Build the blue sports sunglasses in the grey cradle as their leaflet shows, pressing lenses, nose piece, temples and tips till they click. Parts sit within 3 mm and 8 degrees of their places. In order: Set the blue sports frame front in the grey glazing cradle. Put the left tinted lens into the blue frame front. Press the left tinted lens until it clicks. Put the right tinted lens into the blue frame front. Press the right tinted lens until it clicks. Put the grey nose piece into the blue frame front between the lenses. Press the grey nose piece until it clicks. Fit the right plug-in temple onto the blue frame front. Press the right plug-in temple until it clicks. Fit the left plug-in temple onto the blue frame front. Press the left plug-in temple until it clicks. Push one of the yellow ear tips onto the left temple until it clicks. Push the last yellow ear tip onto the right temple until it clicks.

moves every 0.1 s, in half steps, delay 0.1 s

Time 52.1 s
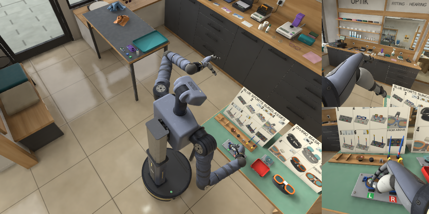C556 R650870403470577556587498549000t520538623i517554623m506544568r490541560l479541555e575837326 L599740495582557501476536410096t515512623i521394624m504394625r487393622l472396602e519756535

R494488499m500500497l500500498
R498474504t497500500
R505468525t498494501i499505501m500500501r500499501l501500500
R508476548500502500500t499483502i499516503m500499505r500499504l500500503
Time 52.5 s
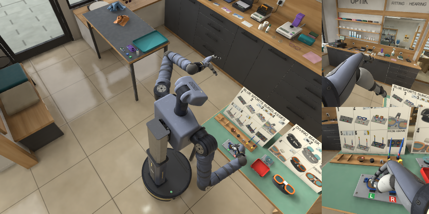C556 R650866404469577555587500550000t516540622i517554623m506544565r490541558l479541553e575836325 L600740495582558501476536410096t515512623i521394624m504394625r487393622l472396602e519756535

R513488569t499477502i498523503m500500504l500499504
R518494584t500481501i499519501r500500503l500499503
R521496591502502499500m500500502r500500502e530518574
R521498591m500500505r500500502l500500502
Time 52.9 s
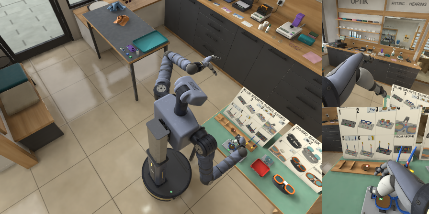C556 R653864420469577555587500549027t515518624i515576626m506544569r490540562l478540556e582839334 L600739495582558501476536410096t515512623i521394624m504394625r487393622l472396602e519755535

R518500581500502500500r500500502
R515500568r500500502
R512502549502504499500r500500502l500500501
R510504531r500500502
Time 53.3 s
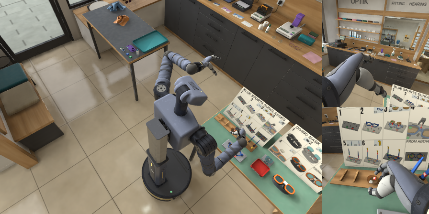C556 R658864437470577556588500548030t515516624i515578625m506544574r490540564l478540558e588841349 L600740495582558501476536410096t515512623i521394624m504394625r487393622l472396602e519755535

R504504515
Rl501499501
hold
hold
hold
